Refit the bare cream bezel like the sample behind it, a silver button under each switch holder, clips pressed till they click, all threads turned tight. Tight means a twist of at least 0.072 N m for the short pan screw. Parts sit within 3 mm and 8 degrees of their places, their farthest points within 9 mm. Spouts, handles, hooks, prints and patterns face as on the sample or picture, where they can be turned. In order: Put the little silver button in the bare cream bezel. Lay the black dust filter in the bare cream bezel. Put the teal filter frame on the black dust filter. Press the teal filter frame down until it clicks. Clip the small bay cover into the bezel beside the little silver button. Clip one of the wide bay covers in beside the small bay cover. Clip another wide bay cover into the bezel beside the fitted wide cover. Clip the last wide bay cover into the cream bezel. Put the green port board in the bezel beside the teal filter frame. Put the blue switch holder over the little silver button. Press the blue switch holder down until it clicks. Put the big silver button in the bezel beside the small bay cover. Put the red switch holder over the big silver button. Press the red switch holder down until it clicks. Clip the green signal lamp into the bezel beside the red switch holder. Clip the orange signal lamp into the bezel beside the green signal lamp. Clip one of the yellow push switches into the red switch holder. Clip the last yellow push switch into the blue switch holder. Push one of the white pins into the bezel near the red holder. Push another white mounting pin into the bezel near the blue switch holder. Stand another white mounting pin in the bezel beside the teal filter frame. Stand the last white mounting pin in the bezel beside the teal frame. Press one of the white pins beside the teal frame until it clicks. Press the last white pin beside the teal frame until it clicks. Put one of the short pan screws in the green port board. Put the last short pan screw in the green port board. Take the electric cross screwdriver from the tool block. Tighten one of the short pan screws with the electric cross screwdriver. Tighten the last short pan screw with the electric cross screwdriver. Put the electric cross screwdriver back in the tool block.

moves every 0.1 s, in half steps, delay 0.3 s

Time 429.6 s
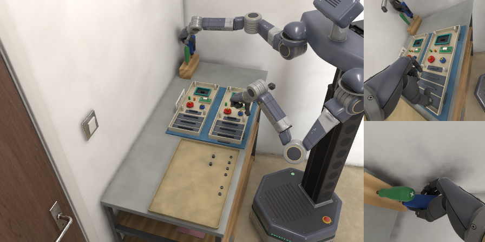C541 R501764726530587540417502556041t516517624i523573626m504573625r488572621l473571609e585712677 L560774573500600500543500410032t516486608i516421609m507457574r490460566l478461560e604767496

Rl500503500
hold
Rt500502500
hold
hold
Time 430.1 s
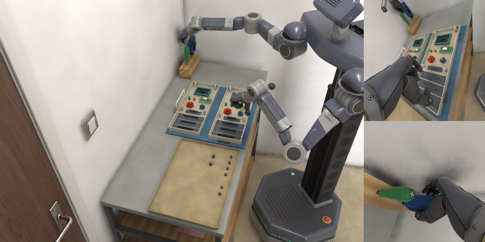C541 R501764726530587540417502556055t515511625i521581626m504582625r488582621l473583609e585712677 L560774573500600500543500410032t516486608i516421609m507457574r490460566l478461560e604767496

hold
hold
R504500498
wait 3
R503492500489500507500
R503488503480500514500
R506488505477500518500
R507490504475500518500
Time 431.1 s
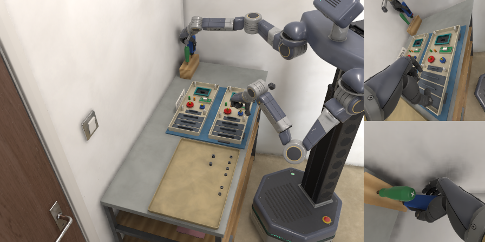C541 R501764726530587540417502556053t515513625i521581626m504581625r488582621l473584609e585712678 L560774573500600500543500410032t516486608i516421609m507457574r490460566l478461560e604767496

R506488505473500519500
R506488505473502519500
R505490504475502521500
R506490502476500519500
R506490502475500518500
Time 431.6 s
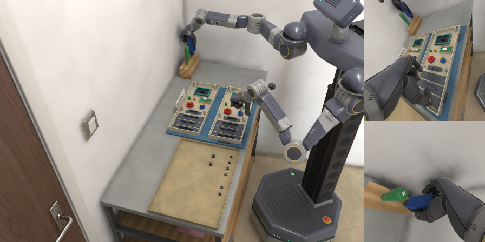C541 R501762726515597520417502555053t515513625i521581626m504581625r488582621l473584609e591714680 L560774573499600500543500410032t516486608i516421609m507457574r490460566l478461560e604767496

R506490505475500518500e507506501
R506492505475500518500
R506490502479500516500
R506494500487500510500
hold
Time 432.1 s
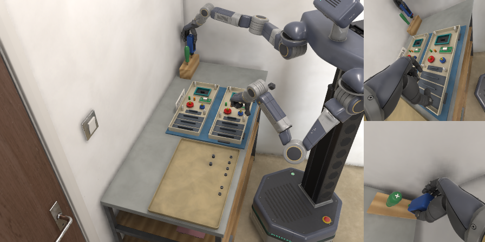C541 R501760727498600496417501556053t515513625i521581626m504581625r488581621l473584609e594717681 L560774573500600500543500410032t516486608i516421609m507457574r490460566l478461560e604767496

hold
Rt500504500i500496500m500496500r500496500l500496500
Rt500507500i500493500m500492500r500493500l500494500
Ri500497499m500498499l500494500
Rt500513498i500494499m500497499r500494500l500494500
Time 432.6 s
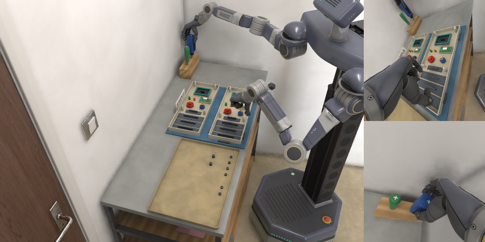C541 R501759727490598485417500556053t515513625i521581626m504581625r488581621l473584609e595719682 L560774573500600500543500410032t516486608i516421609m507457574r490460566l478461560e604767496

Rt501520496i500491498m500496499r500496500l500495500
Rt501518496i500490499
Rt501517496i500488498m500495499r500497500l500497500
Rt501518496m500494499
Ri499488498r500497499l500498500
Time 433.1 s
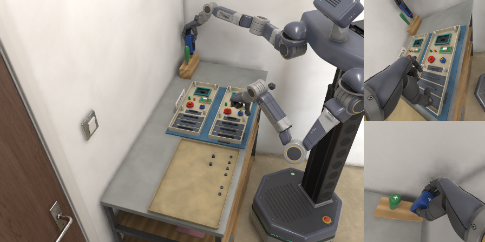C541 R501759727491598486417500556038t516522624i521575625m504575625r487574621l473574609e595719682 L560774573500600500543500410032t516486608i516421609m507457574r490460566l478461560e604767496

Rr500496499
hold
R501498498500504500500
R503498500500518500500
R503498500500532500500
R503498500500538500500
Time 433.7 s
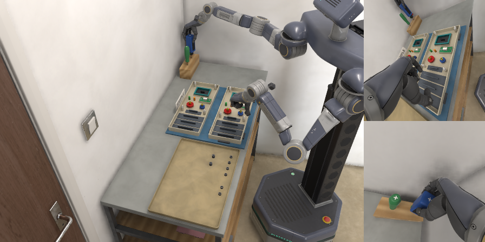C541 R501759727491598486417500556037t516522624i521574625m504574625r487572621l473571609e595719682 L560774573500600500543500410032t516486608i516421609m507457574r490460566l478461560e604767496

R503498497500538500500
R503498497502538501500
R503498500500540500500e493484496
R503498500499540502500
R501498498499540502500
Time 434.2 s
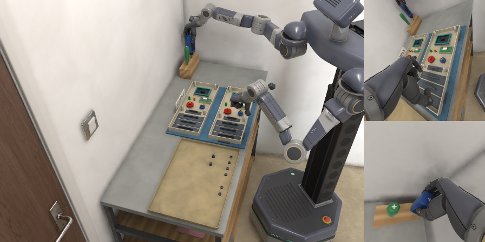C541 R501759727487599489438500578037t516522624i521574625m504573625r487572621l473571609e597717682 L560774573500600500543500410032t516486608i516421609m507457574r490460566l478461560e604767496

R503498500500540500500
R503498500500538500500
R501498498500538500500
R504498498500540500500
R504498498500540500500e460488482
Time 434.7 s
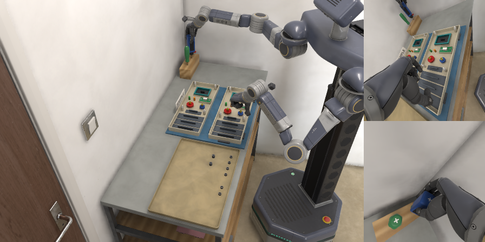C541 R501759728483598495471500596037t516522624i521574625m504573625r487572621l473571609e594714681 L560774573500600500543500410032t516486608i516421609m507457574r490460566l478461560e605766496

R503498500500536500500t500514497i500491499m500497500r501498500
R501498498500522500500t500505499i500497500m500499500r500499500
Rt500499500i500501500m500501500r500501500l500501500
Rt500498500i500502500m500502500r500502500l500503500
Rt500497500i500503500m500503500r500504500l500504500
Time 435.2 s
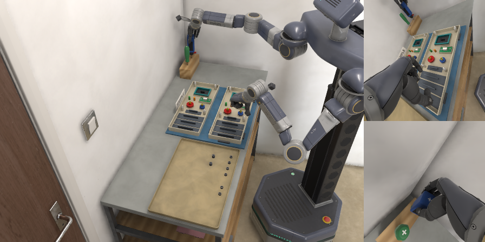C541 R501759729482598501505499600037t516522624i521574626m504574625r487573622l473571609e585712677 L560774573500600500543500410032t516486608i516421609m507457574r490460566l478461560e604767496

R504498498t500496500i500504500m500504500r500504500l500505500
Rt500492500i500507500m500506500r500508500l501509500
Ri500505500
Rm500503500l500506500
Rl499504500
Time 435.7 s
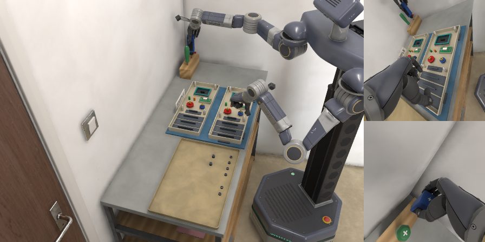C541 R501759729483598502506499600046t516517624i521578626m504578625r487577622l473576609e584712677 L560774573499600500543500410032t516486608i516421609m507457574r490460566l478461560e604767496

hold
Rl500501500
hold
Rt499500500
hold
R504494498
R504474498
R504450498
R504424495498496499500
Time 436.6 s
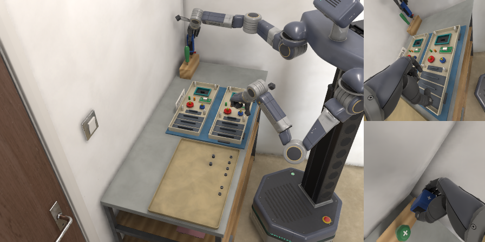C541 R501759729483598502506499600056t515511624i521582626m504582625r487583622l473585609e584712677 L560774573500600500543500410032t516486608i516421609m507457574r490460566l478461560e604767496

R508416491498490499500e504458498
R517436483500478497500
R529468475500470497500
R534488469500464497500
R536496467501464496500
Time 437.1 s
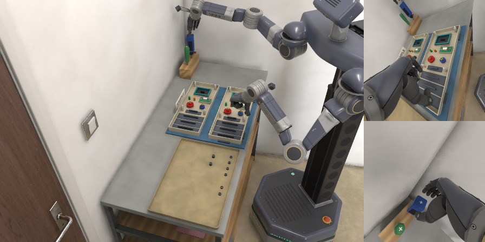C541 R501743727483599500500500600056t515511624i521582626m504582625r487583622l473585609e585705677 L560774573500600500543500410032t516486608i516421609m507457574r490460566l478461560e604767496

R535496464501464496500
R535496462501464496500e557504517
R537496463501464496500e557504514
R535496464501464496500e552506510
R534498466500464497500e549506507
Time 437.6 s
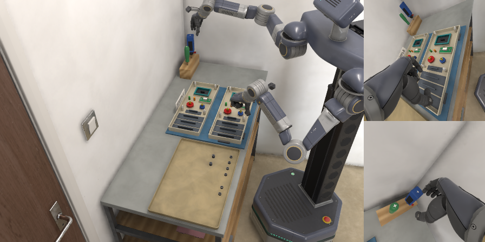C541 R510741719488599496468500595056t515511624i521582626m504582625r487583622l473585609e601705683 L560774573500600500543500410032t516486608i516421609m507457574r490460566l478461560e604767496

R534496466501464498500e547510506
R535494464503464497500
R537498463503464497500
R535498464503464497500
R535498464503464497500e526546501 Le500500503
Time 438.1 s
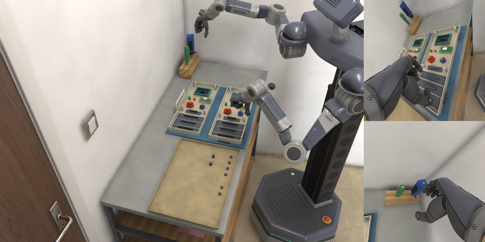C541 R519740709493600495438499578056t515511624i521582626m504582625r487583622l473585609e616706686 L560774573500600500543500410032t516486608i516421609m507457574r490460566l478461560e604767496

R534498463503464497500e507582498
R535498464503464497500e498592493
R534498466503464497500e493580489
R537498466504466498500e493568486
R535498464504466498500e496556486
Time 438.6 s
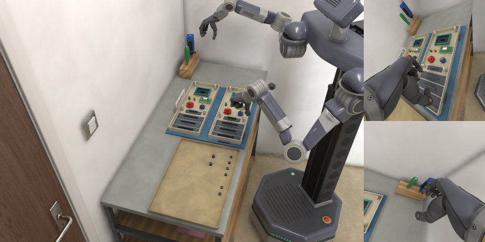C541 R528740699497600496415500553056t515511624i521582626m504582625r487583622l473585609e625717686 L560774573500600500543500410032t516486608i516421609m507457574r490460566l478461560e604767496

R534496466504466498500e493546486
R530496470503472497500e493534489
R523498475501480498500e496524492
R514498486501488498500e498512496
hold
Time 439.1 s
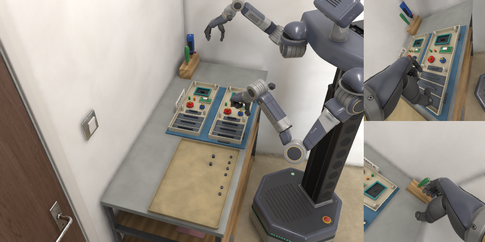C541 R537740691499600500403499523056t515511624i521582626m504582625r487583622l473585609e624735683 L560774573499600500543500410032t516486608i516421609m507457574r490460566l478461560e604767496

hold
R501498498
hold
hold
hold
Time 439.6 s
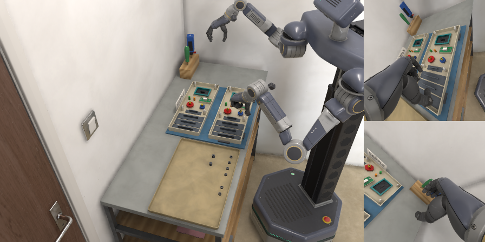C541 R539740688500600500401500516056t515511624i521582626m504582625r487583622l473585609e624738682 L560774573500600500543500410032t516486608i516421609m507457574r490460566l478461560e604767496

hold
hold
hold
hold
hold
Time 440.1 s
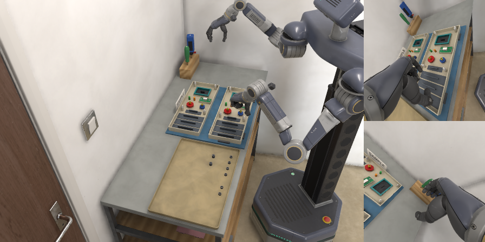C541 R539740688501600500401500516056t515511624i521582626m504582625r487583622l473585609e624738682 L560774573500600500543500410032t516486608i516421609m507457574r490460566l478461560e604767496

done
